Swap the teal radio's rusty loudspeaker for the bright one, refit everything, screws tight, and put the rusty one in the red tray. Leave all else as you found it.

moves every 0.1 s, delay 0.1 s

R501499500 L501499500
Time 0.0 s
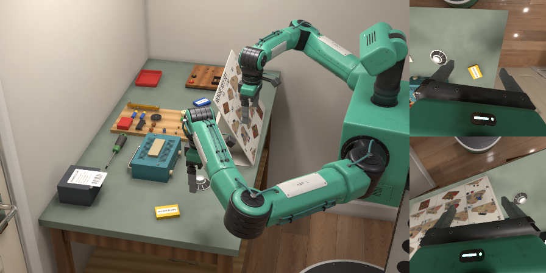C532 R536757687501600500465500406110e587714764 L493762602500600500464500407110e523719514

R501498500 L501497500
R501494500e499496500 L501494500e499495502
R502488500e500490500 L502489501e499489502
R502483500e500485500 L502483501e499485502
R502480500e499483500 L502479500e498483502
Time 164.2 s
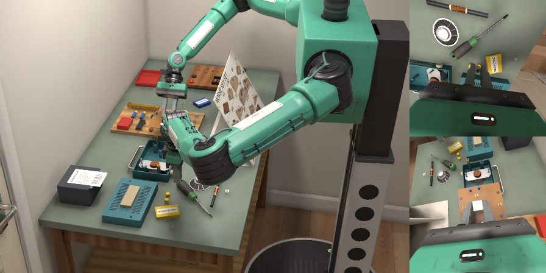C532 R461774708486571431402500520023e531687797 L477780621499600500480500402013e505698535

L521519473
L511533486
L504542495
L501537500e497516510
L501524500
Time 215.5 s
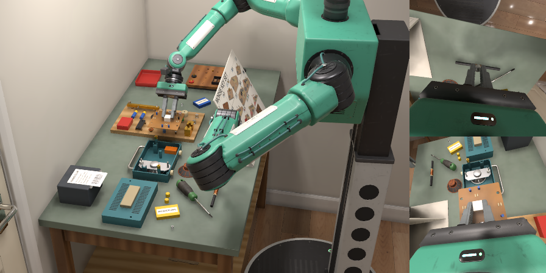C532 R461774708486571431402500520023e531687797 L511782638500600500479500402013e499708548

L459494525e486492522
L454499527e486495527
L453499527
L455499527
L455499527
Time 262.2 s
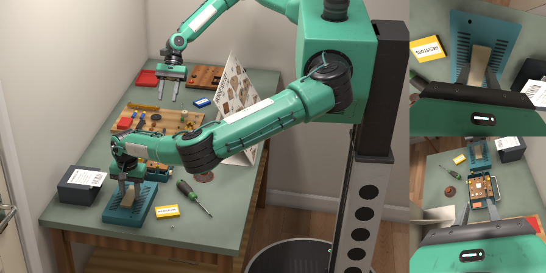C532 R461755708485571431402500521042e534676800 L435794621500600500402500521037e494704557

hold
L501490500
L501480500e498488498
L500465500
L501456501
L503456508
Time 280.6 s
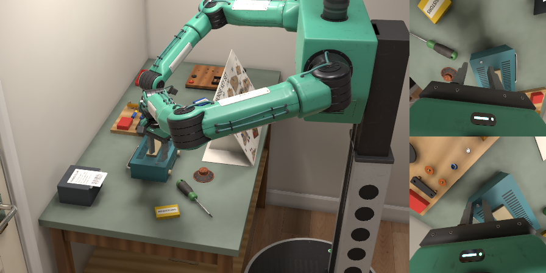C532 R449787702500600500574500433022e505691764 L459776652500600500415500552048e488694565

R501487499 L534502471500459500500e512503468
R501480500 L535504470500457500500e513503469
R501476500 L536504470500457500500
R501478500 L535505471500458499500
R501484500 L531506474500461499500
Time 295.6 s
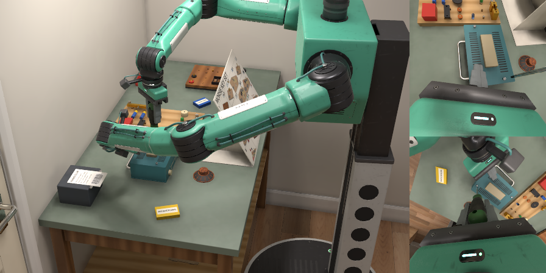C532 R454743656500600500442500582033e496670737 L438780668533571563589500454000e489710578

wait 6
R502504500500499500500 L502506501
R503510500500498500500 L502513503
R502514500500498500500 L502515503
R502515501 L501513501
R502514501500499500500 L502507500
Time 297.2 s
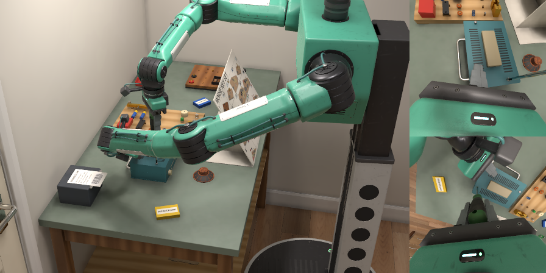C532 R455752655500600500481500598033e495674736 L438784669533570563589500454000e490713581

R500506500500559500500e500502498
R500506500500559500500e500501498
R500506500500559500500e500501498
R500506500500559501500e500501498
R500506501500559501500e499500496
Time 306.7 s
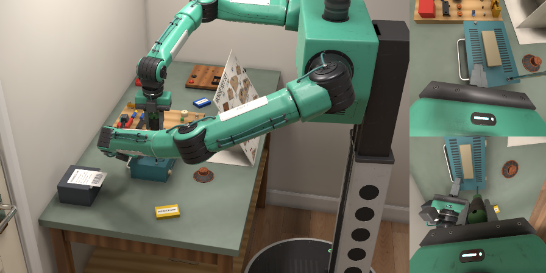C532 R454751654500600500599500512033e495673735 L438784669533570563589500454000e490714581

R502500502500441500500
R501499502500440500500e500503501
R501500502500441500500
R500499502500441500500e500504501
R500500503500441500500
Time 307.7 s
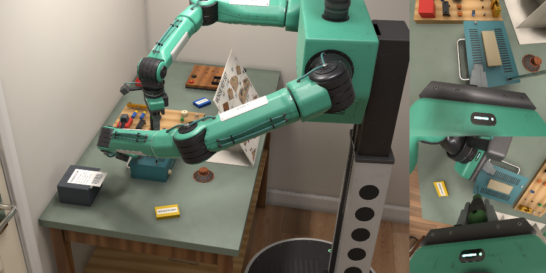C532 R455752655500600500477500597033e495676737 L438784669533570563589500454000e490713581

R501504499500559500500e499500495
R500504499500561500500e499500495
R500504500499560500500e499502497
R499504500499561500500e500502499
R499504500499561500500e499501496
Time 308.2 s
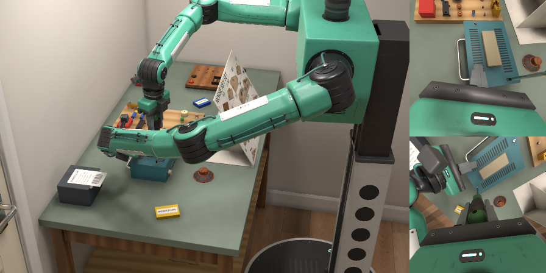C532 R455752654500600500573500568033e495675735 L438784669533570563589500454000e490713582

R499504500500561500500e499500495
R499504500500562500500e500500498
R499504501500561500500e500499498
R499504501500561500500e500500498
R499504501500560500500e500500498
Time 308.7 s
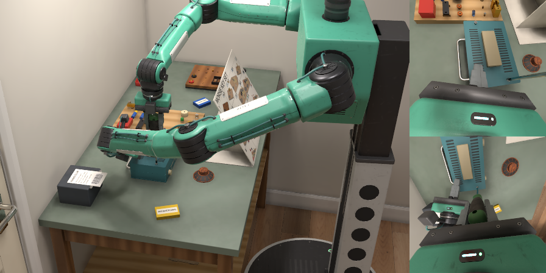C532 R454752654500600500593500464033e495673734 L438784669533570563589500454000e490714581

R499504502500561500500e500498498
R500504502500561500500
R500504502500560500500
R500504502500561500500e500498498
R500504503500562500500e500496498
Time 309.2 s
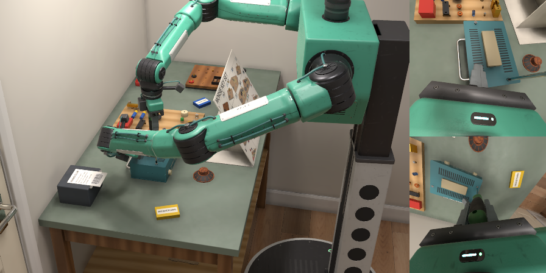C532 R453752655500600500509500400033e495671734 L438784669533570563589500454000e490714581

R501504502500560500500e500497498
R501504502500562500500e500498498
R502504502500561500500e500498498
R502504502500561500500e500497498
R502504502500556500500e500496497
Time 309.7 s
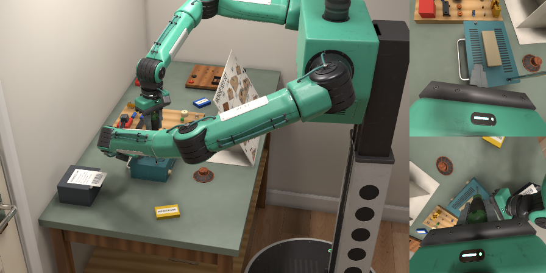C532 R454752655500600500415500447033e495667733 L438784669533570563589500454000e490713581

R502504502500537500500
hold
hold
R500504501500501499500
hold
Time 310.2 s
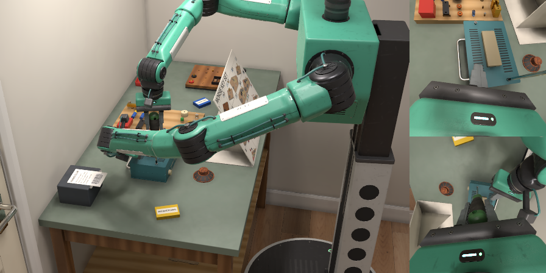C532 R454752655500600500401500488033e496666733 L438784669533570563589500454000e490714581

R501504501
R501503501500500500500
R501499502500497500500
R500495502500491500500
R500494501500472499500
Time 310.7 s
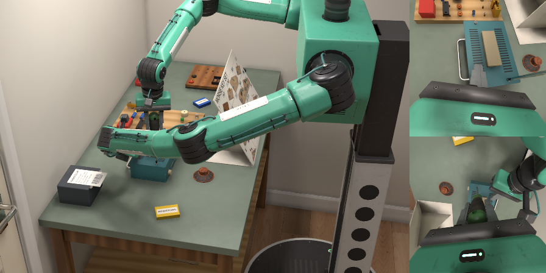C532 R454752656499600500401499484033e496666733 L438784669533570563589500454000e490714581

R500496500500453499500e499505499
R499499500500443499500e499507499
R499500499500441500500
R500500499500441500500e499508499
R500499499500441500500
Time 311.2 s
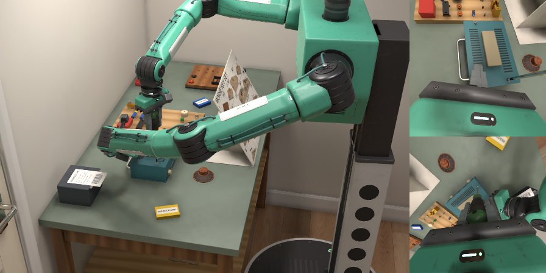C532 R454751655500600500452500412033e495669734 L438784669533570563589500454000e490713581

R500500499500441500500e499506498
R501501500500442500500
R501499500500440500500
R501499500500440499500e499507498
R502500500501440499500
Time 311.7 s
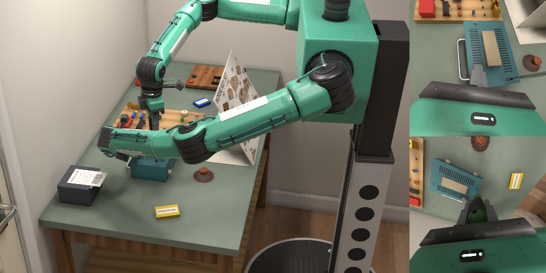C532 R454751654500600500556500417033e495672735 L438784669533570563589500454000e490713581

R502500500500440500500e500503500
R502500500500441500500
R501499501500441500500e500505501
R502500501500440500500
R502499502500440500500e500502501
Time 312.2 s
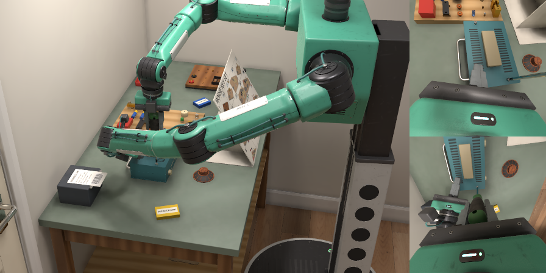C532 R454751654500600500599500513033e495674735 L438784669533570563589500454000e490713582

R502500502500442500500
R501499502500441500500
R500500502500441500500e500505501
R500500503500441500500
R500500503500441500500e500503501
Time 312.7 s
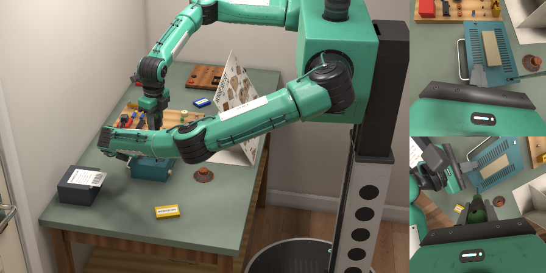C532 R455751655500600500534500594033e495676737 L438784669533570563589500454000e490713581

R501500502500445499500
R500503501500464500500
R500507501500490500500
R500506500500522500500e499501497
R501505500500547500500e500499497
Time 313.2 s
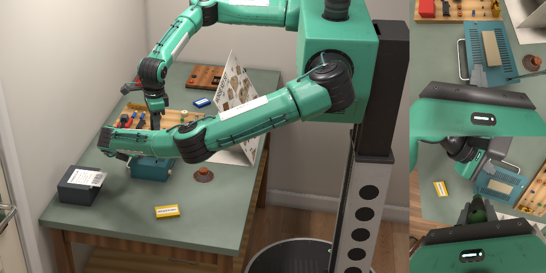C532 R455752655500600500477500597033e495677737 L438784669533570563589500454000e490713582

R501504499500559500500e499501495
R500504499500560500500e499501495
R500504499500561500500e499500495
R500504500500561500500e499502496
R500504500500562500500e500501498
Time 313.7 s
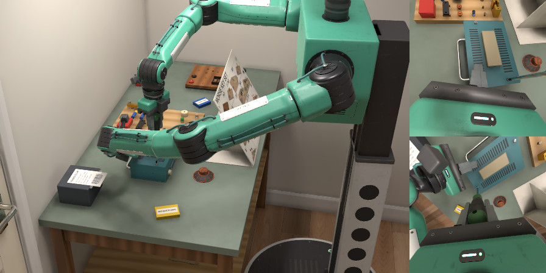C532 R455752654500600500573500568033e495675735 L438784669533570563589500454000e490713582

R499504501499561500500e499502497
R499504501500561500500e500500498
R499504501500562500500e500500498
R499504501500561500500e500500498
R499504501500561500500e500501498
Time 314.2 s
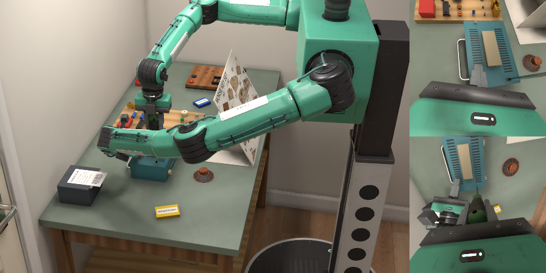C532 R454752654500600500593500464033e495674734 L438784669533570563589500454000e490714581

R499504502500561500500e500499498
R499504502500561500500e500499498
R500504503500561500500e500499499
R500504503500561500500e500499499
R500504503500561500500e500499499
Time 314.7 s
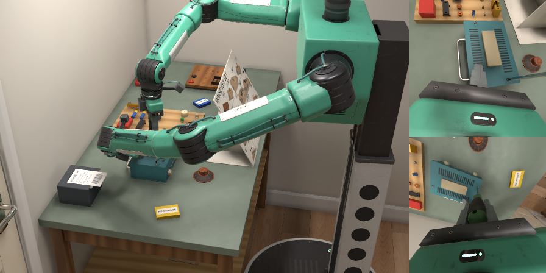C532 R453752655500600500510500400033e495672734 L438784669533570563589500454000e490714581

R501504503500561500500e500498499
R501504502500561500500e500497498
R502504502500561500500e500497498
R502504502500561500500e500497498
R502504502500557500500e500498498
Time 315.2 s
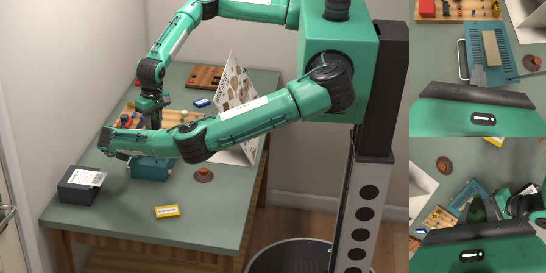C532 R454752655500600500415500448033e495669734 L438784669533570563589500454000e490713582

R502504501500536500500e500499498
R501504501500514500500
hold
hold
R501499501500498500500
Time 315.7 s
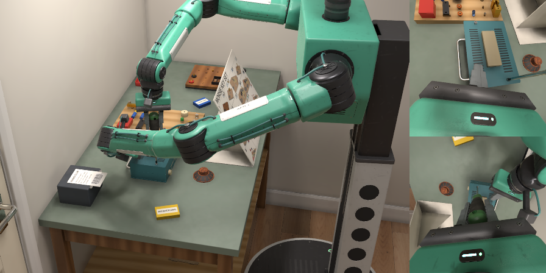C532 R454752656500600500401500488033e496668734 L438784669533570563589500454000e490714581

R501495501500491500500
R500494501500472499500
R499496500500452499500e499507499
R499499500500443500500e499507499
R499500499500442500500
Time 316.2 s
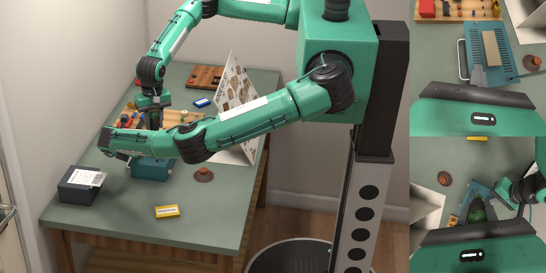C532 R454751656500600500420500441033e495669734 L438784669533570563589500454000e490713581

R500500499500442500500e499506498
R500500499500441500500
R500499499500441500500e500505500
R501500500500441499500
R501500500501440500500e500504499
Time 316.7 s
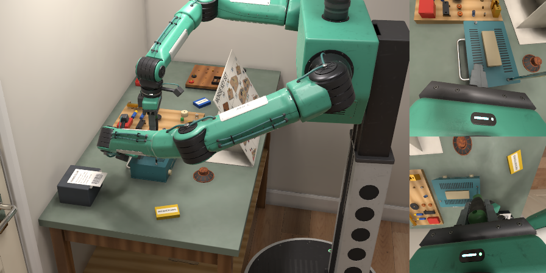C532 R453751655500600500516500401033e495672735 L438784669533570563589500454000e490713581

R501500500500441500500
R501499499500441500500e500505500
R502499500500441500500
R502500501501441500500e500504500
R502500501501441499500
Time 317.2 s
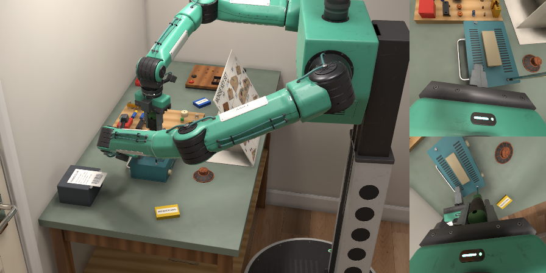C532 R454751654500600500595500469033e495674735 L438784669533570564589500454000e490714581

R502499501500441499500e500502500
R502500501500441500500
R501500502500441500500
R501500502500440500500e500505501
R501500502500441500500
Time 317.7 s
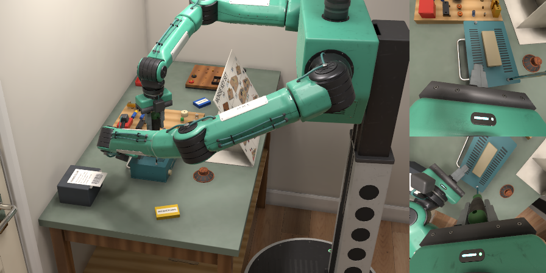C532 R455751654500600501571500570033e495676736 L438784669533570563589500454000e490713581

R501499502500440500500e500502501
R500499502500441499500
R500500502500445499500e501502501
R500505502500465500500
R500507501500491500500
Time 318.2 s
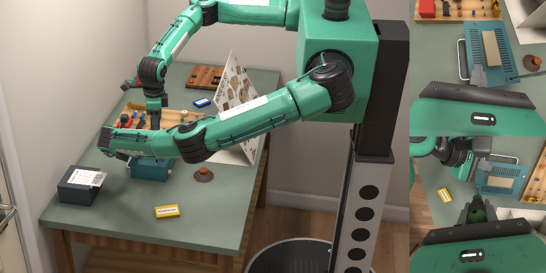C532 R455751655500600500476500597033e495677737 L438784669533570564589500454000e490713581

R500505500500522500500
R501505500500547500500e499502498
R501504499500558500500e499500497
R500504499500561500500e500500497
R500504499500561500500e500500497
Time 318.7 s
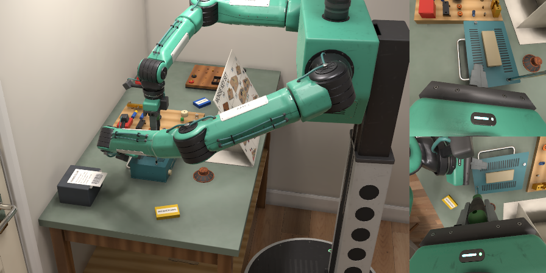C532 R455752655500600500537500593033e495677736 L438784669533570563589500454000e490713582

R500504500500561500500e499502496
R499504500500561500500e500502498
R499504500500562500500e500502498
R499504501500561500500e499501496
R499504501500561500500e500499498
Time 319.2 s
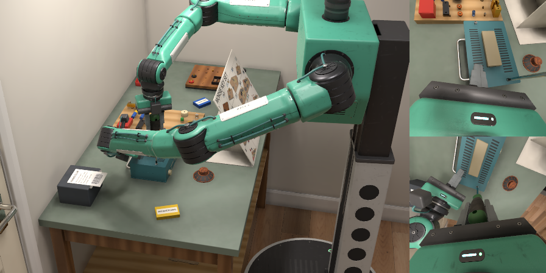C532 R454752654500600500600500508033e495676735 L438784669533570563589500454000e490713581

R499504502500561500500e500501499
R499504502500561500500e500502499
R499504502500561500500e500499498
R499504502500561500500e500498498
R500504502500561500500e500499499
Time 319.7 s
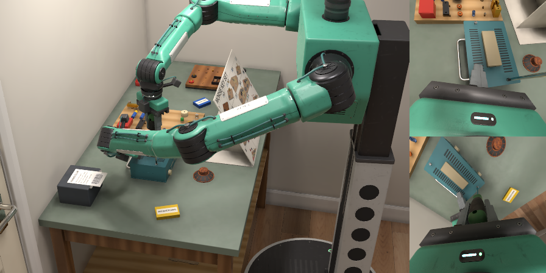C532 R454752654500600500551500414033e495674734 L438784669533570564589500454000e490714581

R500504503500560500500e500501500
R501504503500561500500e500499499
R501504503500562500500e500499499
R501504502500561500500e500500499
R502504502500561500500e500499499
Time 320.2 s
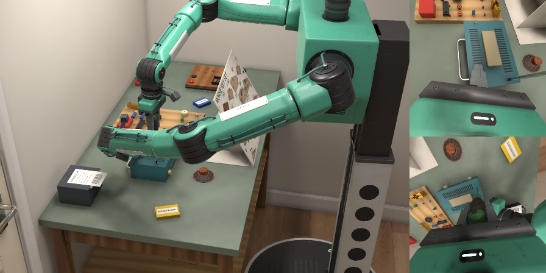C532 R453752655500600500446500416033e495672735 L438784669533570564589500454000e490714581

R502504502500561500500e500497498
R502504502500557500500e500497498
R502504502500536500500
R501504501500514500500
hold
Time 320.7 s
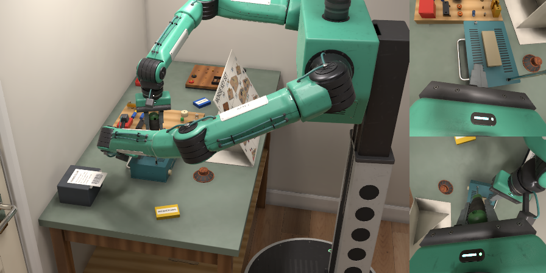C532 R454753656499600500401499487033e495670735 L438784669533570564589500454000e490713581

hold
R501499501500498500500
R501495501500492500500
R500494501500472499500
R499496500500452499500e499505498
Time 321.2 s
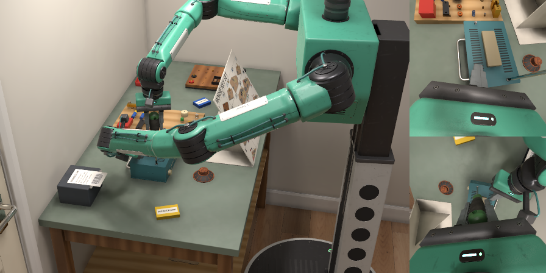C532 R454751656500600500403500477033e495670735 L438784669533570564589500454000e490713581

R499499500500443500500e499505498
R499499499500441500500
R500500499500441500500e499507498
R500500500500441500500
R500500500500441500500e499506498
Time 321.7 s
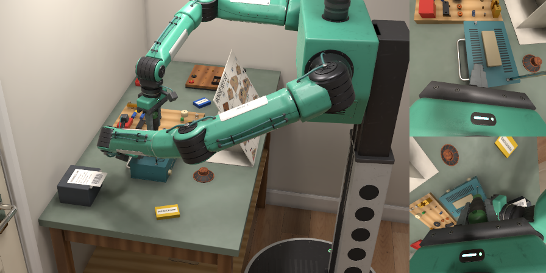C532 R453751655500600500472500404033e495672735 L438784669533570564589500454000e490714581

R501500500500440499500
R501499499500440499500e499506497
R501500499501440500500
R501499500500441500500e500501499
R502500500500441500500
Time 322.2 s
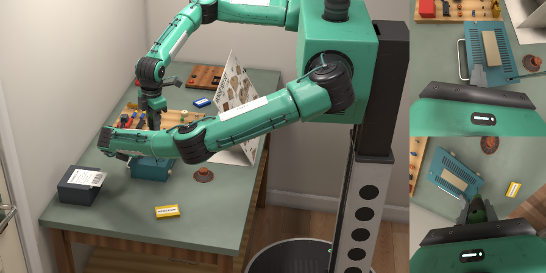C532 R454751654500600501573500432033e495674735 L438784669533570564589500454000e490714581

R502499500500441500500
R502500500500440500500e500504500
R501500501500441500500
R502500502500442500500e500503501
R502500502500440500500
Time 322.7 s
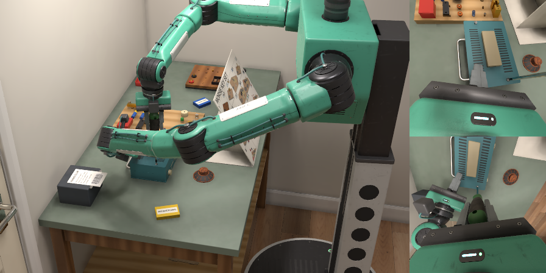C532 R454751654500600500594500533033e495676736 L438784669533570564589500454000e490713581

R501499502500440500500e500504501
R501500502500441500500
R501499502500440500500e500502500
R501500502501441500500
R500500502500445500500e500500498
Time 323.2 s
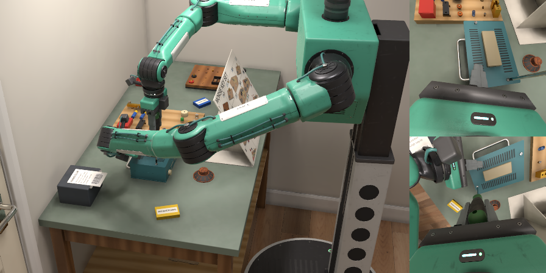C532 R455751655500600500513500599033e495677737 L438784669533570564589500454000e490713581

R500504501500465500500
R500506501500487500500
R500505501
hold
hold
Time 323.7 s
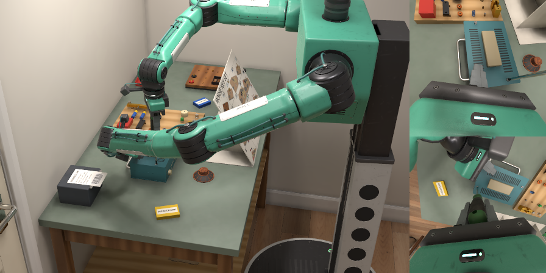C532 R455752655500600500471500596033e495677737 L438784669533570564589500454000e490714581

R500504500500525500500
R501505500500550500500
R501504499500559500500e499502496
R500504499500560500500e499498497
R500504499500562500500e499500496
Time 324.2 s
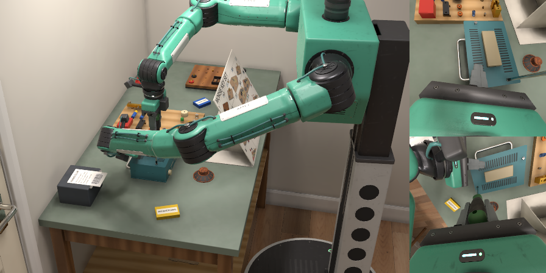C532 R455753655500600500548500588033e495677736 L438784669533570563589500454000e490713581

R500504500500561500500e500502498
R499504500500560500500e500502498
R499504501500561500500e500503499
R499504501500561500500e500501498
R499504501500561500500e500500498
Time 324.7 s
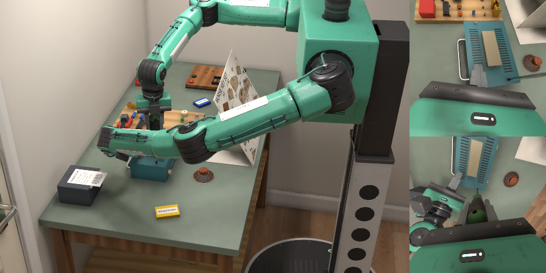C532 R454753654500600500600500497033e495677735 L438784669533570564589500454000e490714581

R499504502500561500500e500501499
R499504502500561500500e500502499
R499504502500561500500e500502499
R500504502500561500500e500501499
R500504503500561500500e500499499
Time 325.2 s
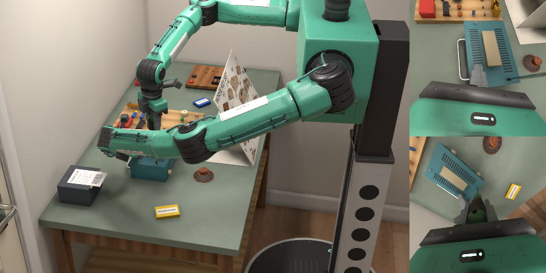C532 R453753654500600500542500409033e495675735 L438784669533570564589500454000e490713582

R500504503500559500500e500499499
R500504503500546500500e500502500
R501504502500531500500e500503500
R501504502500524500500e500500499
R501504502500522500500
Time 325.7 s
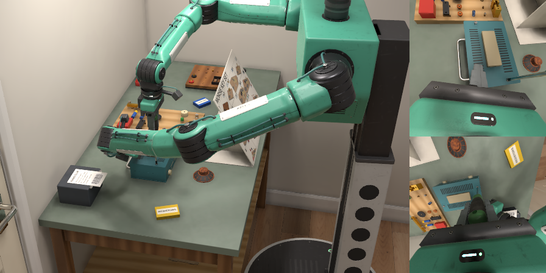C532 R453753655499600500471500404033e495674735 L438784669533570564589500454000e490713581

R501504502500522499500
R500500501500499500500 L500500500500500500500
hold
hold
hold
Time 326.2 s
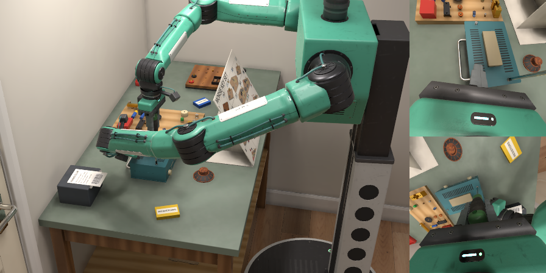C532 R453753655500600500466500406033e495674735 L437784669533569564589500454000e490714581

hold
R501491501 L504505500499500501500
R501483501 L505509500498500501500
R501479503500497500500e501489502 L505510500
R501482506500492500500e501490503
